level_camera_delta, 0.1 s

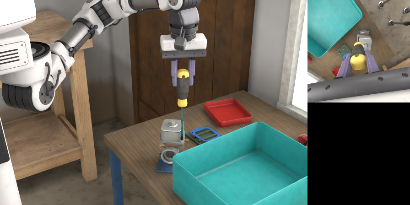R 63 470 1010, -1 100 0, -100 -1 -8, 31. Base. Camera 758, -1 47 88, 100 3 0

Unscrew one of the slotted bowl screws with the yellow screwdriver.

R499501500500481501469 B500500500
